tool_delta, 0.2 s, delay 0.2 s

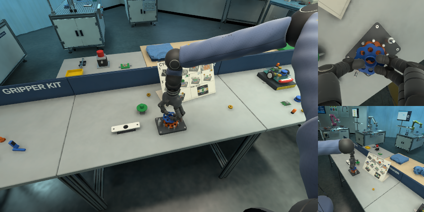R 64 668 598, -1 100 1, 81 1 -58, 23, tips 0 -26 159, 15 20 160, -15 19 161. Base. Head -13 44. Camera 748, 0 70 71, 100 0 0

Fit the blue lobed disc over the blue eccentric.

R501505509499500500486t500507497i500494498m500493497 B500500500
